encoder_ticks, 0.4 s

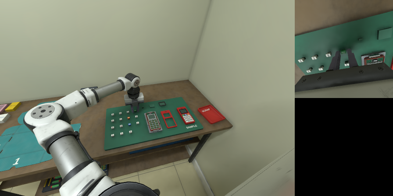R joints -32 97 95 99 84 85 123, 733 -158 35, 0 0 -100, -18 -98 0, 23. Torso joints 568. Base. Camera 247 -33 568, 69 -30 -66, -40 -92 0
1687,3153,3125,3179,2999,3010,3448,23,568,0,0,2048

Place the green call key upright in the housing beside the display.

1687,3155,3123,3179,2996,3012,3448,12,568,0,0,2048
